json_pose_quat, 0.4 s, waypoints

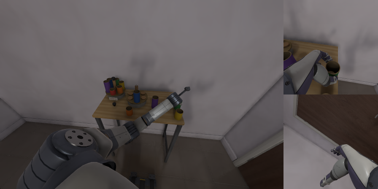R 536 -244 412, 88 47 10, 46 -88 5, 96, tips 15 -12 123, 21 106 124, 4 106 125, -13 107 122, -28 104 102. L 741 207 88, 55 -34 -76, -52 -85 0, 45, tips 15 -15 124, 24 -75 125, 6 -75 125, -10 -40 61, -21 -39 55. Head 41 37. Camera 116 57 588, 61 52 -60, 65 -76 0
{"right": {"position": [0.536, -0.244, 0.412], "rotation": [0.162, -0.645, -0.177, -0.725], "gripper": 0.096, "thumb": [0.015, -0.012, 0.123], "index": [0.021, 0.106, 0.124], "middle": [0.004, 0.106, 0.125], "ring": [-0.013, 0.107, 0.122], "little": [-0.028, 0.104, 0.102]}, "left": {"position": [0.741, 0.207, 0.088], "rotation": [0.094, 0.903, -0.253, 0.333], "gripper": 0.045, "thumb": [0.015, -0.015, 0.124], "index": [0.024, -0.075, 0.125], "middle": [0.006, -0.075, 0.125], "ring": [-0.010, -0.040, 0.061], "little": [-0.021, -0.039, 0.055]}, "head": [0.708, 0.645]}

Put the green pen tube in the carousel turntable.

{"left": {"position": [0.718, 0.245, 0.164], "gripper": 0.030, "thumb": [0.016, -0.030, 0.122], "index": [0.023, -0.067, 0.124], "middle": [0.006, -0.067, 0.123], "ring": [-0.010, -0.040, 0.058], "little": [-0.021, -0.039, 0.053]}}
